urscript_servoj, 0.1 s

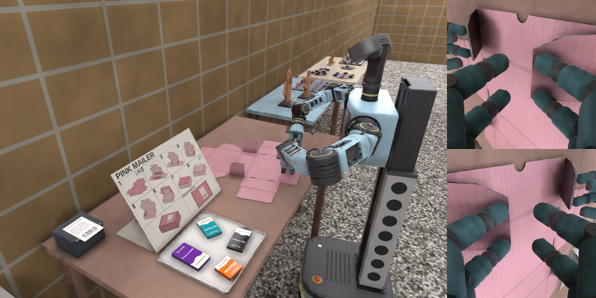R joints 57 72 -74 136 98 -47 -38, 331 -73 72, 1 72 -70, 0 70 72, 20, tips 19 -18 131, 19 18 131, -19 18 131, -19 -19 131. L joints 100 68 -119 135 -72 34 139, 332 66 72, 0 -72 -70, 0 70 -72, 20, tips 19 18 131, 19 -18 131, -19 -18 131, -19 19 131. Torso joints 601. Base. Camera 220 1323 789, 28 -84 -46, -95 -31 -2
servoj([0.9868, 1.2616, -1.2879, 2.3753, 1.7060, -0.8119, -0.6612]) # right
rq_move(210) # right
set_thumb([0.019, -0.018, 0.131]) # right
set_index([0.019, 0.018, 0.131]) # right
set_middle([-0.019, 0.018, 0.131]) # right
set_ring([-0.019, -0.019, 0.131]) # right
servoj([1.7407, 1.1953, -2.0720, 2.3642, -1.2638, 0.5892, 2.4254]) # left
rq_move(208) # left
set_thumb([0.019, 0.018, 0.131]) # left
set_index([0.019, -0.018, 0.131]) # left
set_middle([-0.019, -0.018, 0.131]) # left
set_ring([-0.019, 0.019, 0.131]) # left
set_torso([0.601])
set_base([0.000, 0.000, 0.0000])

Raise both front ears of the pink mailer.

servoj([1.0267, 1.4225, -1.1727, 2.3095, 2.0200, -0.9398, -0.9079]) # right
rq_move(209) # right
set_ring([-0.019, -0.018, 0.131]) # right
servoj([1.7977, 1.3848, -1.9721, 2.3045, -1.0227, 0.8355, 2.1885]) # left
set_thumb([0.019, 0.019, 0.131]) # left
